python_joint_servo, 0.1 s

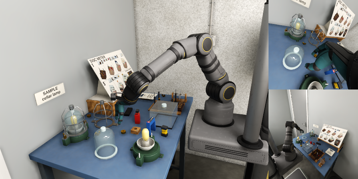R joints -42 25 11 90 -46 65 126, 448 311 160, 18 22 -96, 67 -74 -5, 22, tips 13 15 104, 13 64 105, 6 36 62. Torso joints 538. Base. Camera 89 897 532, 40 -85 -33, -91 -40 -6
arm.servo_j([-0.738, 0.440, 0.192, 1.570, -0.811, 1.138, 2.203])
arm.gripper.move(0.022)
arm.move_thumb(0.013, 0.015, 0.104)
arm.move_index(0.013, 0.064, 0.105)
arm.move_middle(0.006, 0.036, 0.062)
torso.move(0.538)
base.move(0.000, 0.000, 0.000)

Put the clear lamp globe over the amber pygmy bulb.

arm.servo_j([-0.652, 0.405, 0.178, 1.633, -0.910, 0.823, 2.066])
